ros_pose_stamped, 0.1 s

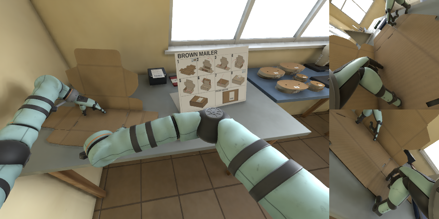R 480 148 1, 8 -1 -100, 100 -5 8, 31, tips 13 9 91, 13 69 91, 5 36 63. L 651 329 11, 9 0 -100, -12 99 -1, 60, tips 12 11 103, 13 -86 104, 5 -37 62. Base. Head -3 30. Camera 214 -6 456, 71 -4 -70, -5 -100 1
right_pose: {position: {x: 0.4800, y: 0.1481, z: 0.0008}, orientation: {x: 0.725, y: 0.688, z: 0.028, w: 0.031}}
right_gripper: {position: 0.0308}
right_thumb: {thumb_x: 0.0128, thumb_y: 0.0092, thumb_z: 0.0908}
right_index: {index_x: 0.0130, index_y: 0.0688, index_z: 0.0912}
right_middle: {middle_x: 0.0052, middle_y: 0.0365, middle_z: 0.0628}
left_pose: {position: {x: 0.6509, y: 0.3286, z: 0.0111}, orientation: {x: -0.059, y: 0.997, z: -0.005, w: 0.044}}
left_gripper: {position: 0.0603}
left_thumb: {thumb_x: 0.0124, thumb_y: 0.0112, thumb_z: 0.1028}
left_index: {index_x: 0.0125, index_y: -0.0864, index_z: 0.1044}
left_middle: {middle_x: 0.0048, middle_y: -0.0369, middle_z: 0.0624}
base: {forward: 0.0000, left: 0.0000, turn_left: 0.000}
head: {pan: -0.052, tilt: 0.520}

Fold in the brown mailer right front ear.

right_pose: {position: {x: 0.4742, y: 0.1480, z: 0.0001}, orientation: {x: 0.703, y: 0.710, z: 0.031, w: 0.033}}
right_gripper: {position: 0.0281}
right_thumb: {thumb_x: 0.0118, thumb_y: 0.0122, thumb_z: 0.0900}
right_index: {index_x: 0.0132, index_y: 0.0683, index_z: 0.0913}
right_middle: {middle_x: 0.0052, middle_y: 0.0365, middle_z: 0.0629}
left_pose: {position: {x: 0.6500, y: 0.3301, z: -0.0079}, orientation: {x: -0.057, y: 0.998, z: -0.004, w: 0.037}}
left_gripper: {position: 0.0450}
left_thumb: {thumb_x: 0.0183, thumb_y: -0.0009, thumb_z: 0.1059}
left_index: {index_x: 0.0160, index_y: -0.0737, index_z: 0.1073}
left_middle: {middle_x: 0.0048, middle_y: -0.0361, middle_z: 0.0632}
base: {forward: 0.0001, left: 0.0001, turn_left: 0.000}
head: {pan: -0.055, tilt: 0.520}
